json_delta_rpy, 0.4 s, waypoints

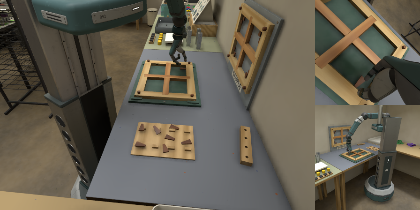R 97 569 867, 52 30 -80, -69 -40 -60, 13, tips 15 27 124, 15 66 125, 6 43 74. Base. Camera 586 -389 1366, -45 65 -62, 82 58 1

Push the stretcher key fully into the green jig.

{"arm": {"position": {"x": 0.8, "y": 0.8, "z": -2.8}, "rotation": {"roll": 0.1, "pitch": 0.0, "yaw": -0.2}, "grip": 0.14, "thumb": {"thumb_x": 0.0, "thumb_y": -3.0, "thumb_z": 0.0}, "index": {"index_x": 0.0, "index_y": 2.8, "index_z": 0.0}, "middle": {"middle_x": -0.1, "middle_y": 0.1, "middle_z": 0.2}}, "base": {"forward": 0.0, "left": 0.0, "turn_left": -0.1}}
